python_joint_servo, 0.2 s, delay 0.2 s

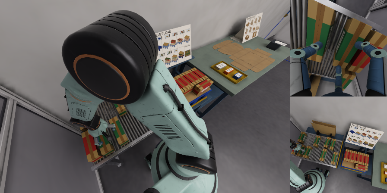R joints -43 26 119 -9 30 -30, 302 293 126, 1 0 -100, 16 99 0, 93, tips 0 -54 146, 47 27 146, -47 27 146. Torso joints 306. Base. Head -31 55. Camera 32 172 748, 49 -30 -82, -52 -85 0
arm.servo_j([-0.758, 0.461, 2.085, -0.153, 0.519, -0.523])
arm.gripper.move(0.093)
arm.move_thumb(0.000, -0.054, 0.146)
arm.move_index(0.047, 0.027, 0.146)
arm.move_middle(-0.047, 0.027, 0.146)
torso.move(0.306)
base.move(0.000, 0.000, 0.000)
head.move(-0.546, 0.959)

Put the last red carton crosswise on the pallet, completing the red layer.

arm.servo_j([-0.903, 0.614, 1.793, -0.119, 0.667, -0.564])
arm.gripper.move(0.092)
